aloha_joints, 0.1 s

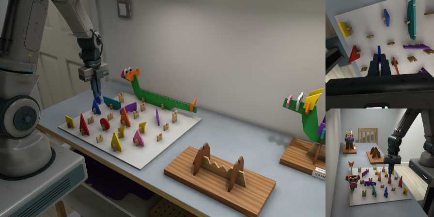R joints -4 23 15 119 -9 38 -53, 470 118 151, 0 0 -100, 98 -22 0, 5. Torso joints 520. Base. Camera -261 -702 653, 73 49 -48, 55 -83 -2
[-0.066, 0.404, 0.255, 2.083, -0.165, 0.671, -0.922, 0.04, 0.520, 0.000, 0.000, 0.000]

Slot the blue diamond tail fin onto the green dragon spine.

[-0.023, 0.426, 0.206, 2.018, -0.135, 0.708, -0.865, 0.00, 0.520, 0.000, 0.000, 0.000]
